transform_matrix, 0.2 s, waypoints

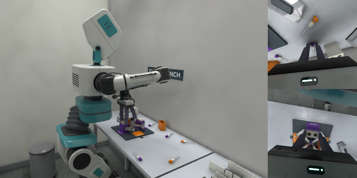R 247 -55 780, 0 0 -100, -1 100 0, 55. L 477 162 713, 38 -8 -92, 22 97 0, 25. Base. Camera -306 -1068 1232, 52 84 -18, 85 -52 3
right matrix: -1.000 -0.012 -0.004 0.247 -0.012 1.000 0.003 -0.055 0.004 0.003 -1.000 0.780; gripper: 0.055
left matrix: -0.900 0.223 0.376 0.477 0.207 0.975 -0.083 0.162 -0.385 0.003 -0.923 0.713; gripper: 0.025
base: 0.000 0.000 0.000

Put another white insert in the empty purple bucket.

right matrix: -1.000 -0.012 -0.004 0.247 -0.012 1.000 0.003 -0.055 0.004 0.003 -1.000 0.777; gripper: 0.072
left matrix: -0.900 0.222 0.376 0.477 0.206 0.975 -0.083 0.162 -0.385 0.003 -0.923 0.713; gripper: 0.012
